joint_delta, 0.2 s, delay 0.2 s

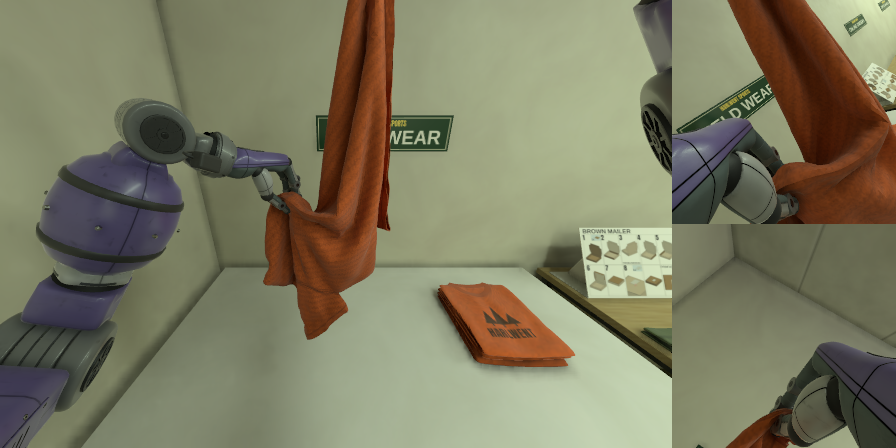R joints 130 19 -48 74 -142 72 -143, 517 -64 1723, 87 15 -47, 46 8 88, 0, tips 14 39 125, 21 49 125, 5 48 126, -12 47 122. L joints 76 28 -22 104 62 -87 8, 519 90 1333, 32 -27 -91, -70 58 -42, 9, tips 15 -37 124, 21 -59 127, 4 -62 126, -14 -62 124. Torso joints 534. Base. Head 0 23. Camera 103 0 1467, 92 0 -39, 0 -100 0

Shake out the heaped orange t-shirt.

Rt506541477i497476487m501487493r500500500 L500500500500500500500566t500534501i500468498m500471499r501471498 B500500500
